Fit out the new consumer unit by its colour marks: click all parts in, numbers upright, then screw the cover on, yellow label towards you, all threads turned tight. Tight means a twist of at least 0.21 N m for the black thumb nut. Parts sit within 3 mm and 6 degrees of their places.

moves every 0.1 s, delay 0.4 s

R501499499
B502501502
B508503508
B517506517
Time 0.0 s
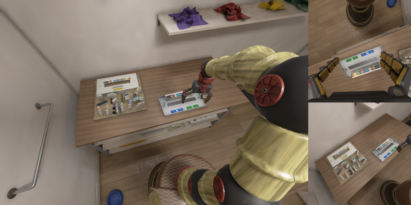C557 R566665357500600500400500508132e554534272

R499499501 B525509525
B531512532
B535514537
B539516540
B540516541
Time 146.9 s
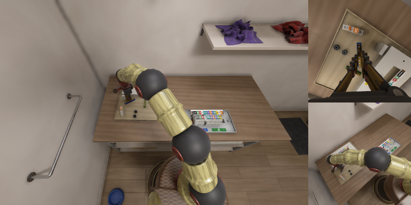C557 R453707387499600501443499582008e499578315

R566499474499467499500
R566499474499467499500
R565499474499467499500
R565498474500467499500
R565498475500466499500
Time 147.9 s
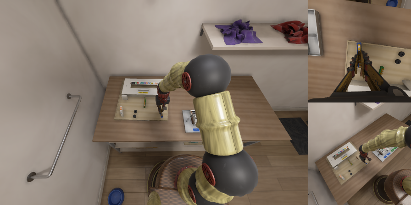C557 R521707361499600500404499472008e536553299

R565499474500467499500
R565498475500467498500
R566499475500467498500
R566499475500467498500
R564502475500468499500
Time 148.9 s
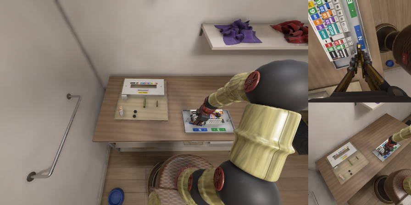C557 R583708337498600500482500402008e564548287

R501503499
hold
hold
hold
hold
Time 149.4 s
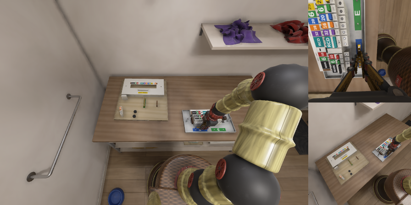C557 R593718333500600500501500400008e573553291

R500499500
R499499500
hold
hold
hold
R500499499
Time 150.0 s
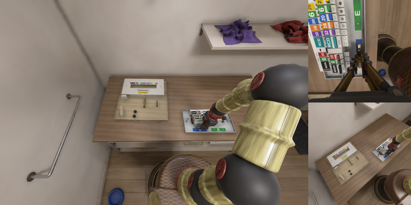C557 R593718333500600500501500400008e573554291

R500501499
R499507499
R499514499
R500516499
R500513499
R500511499
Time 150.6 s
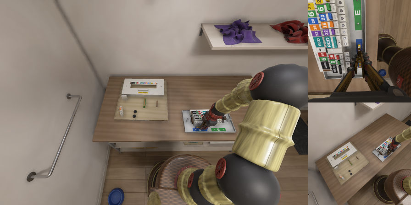C557 R593719334500600500500500400008e574555293

R499512498
R500511499
R500514499
R500515499
R500513499
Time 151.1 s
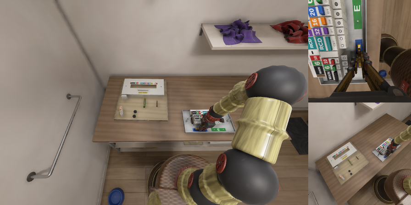C557 R593726333500600500500500400008e575559297

R500505499
R500496499
R500494498
hold
hold
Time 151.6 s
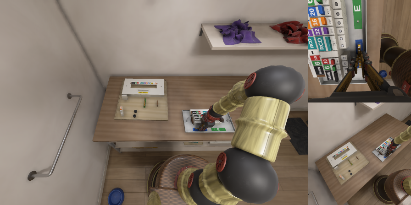C556 R594726335500600500500500400008e576560299

R500494499500499500510
R500494499500499500506
hold
hold
hold
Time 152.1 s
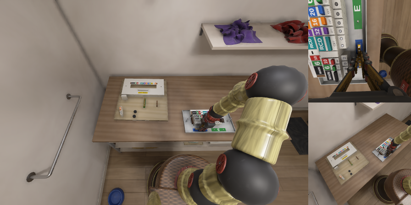C557 R593726333500600500501500400008e575559296

hold
hold
hold
hold
hold
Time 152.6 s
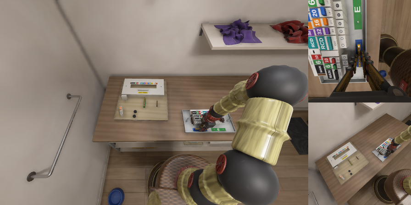C557 R593725333500600500501500400014e575558296

hold
R498489499500500500503
R496478501500499500503
R488464506500496500503
R477457511500491500500
R462461520500486500500
R450473526500481500500
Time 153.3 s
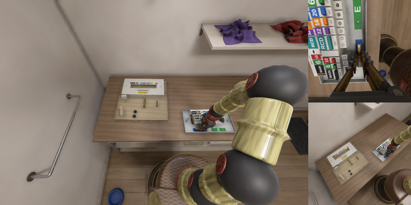C557 R593724333500600500501500400014e574557295

R443487531500478501500
R441495533500477501500
R441499533500477501500
R441499531500477501500
R441498531500477501500
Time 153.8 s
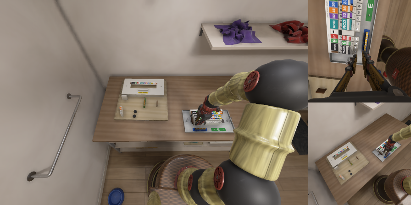C557 R576706343501600500524500403017e560547289

R440499531500477502500
R440499532500477502500
R441500533501477502500
R441501533501477501500
R441504532501477501500
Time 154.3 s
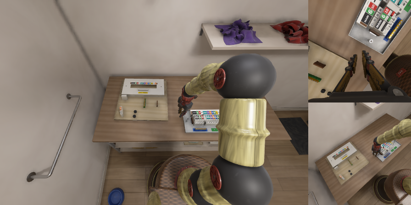C557 R546705359502600500560499420017e546551298

R441508532500477501500
R441511532500477502500
R441516532500477502500
R442518532501477501500
R447517529501479501500
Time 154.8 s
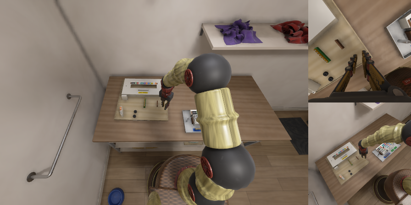C557 R519706374501600500585499447017e534557306

R454513525501482501500
R467509517501487502500
R479505510501491502500
R491501504
hold
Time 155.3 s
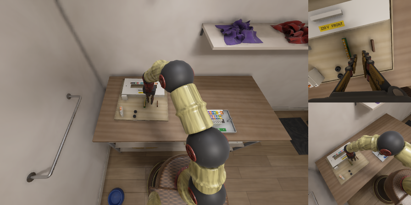C557 R490714390501600499599499484017e518573318

R501499499
hold
hold
hold
Re496501505
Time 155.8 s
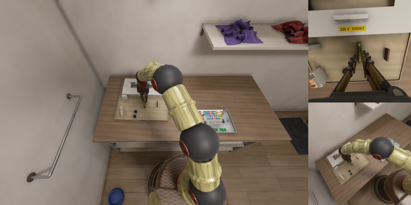C557 R480718396500600500600500497017e513579321

R502498498
hold
hold
hold
hold
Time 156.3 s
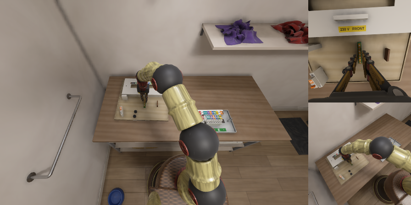C557 R480718396500600500600500497017e513579322

R501502499
R501507499
R501513498
R500515499
R500514498
R501510498
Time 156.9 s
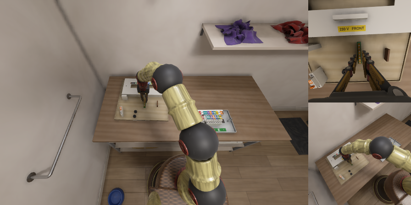C557 R480719396500600500600500497017e513579322

R501504498
hold
hold
hold
hold
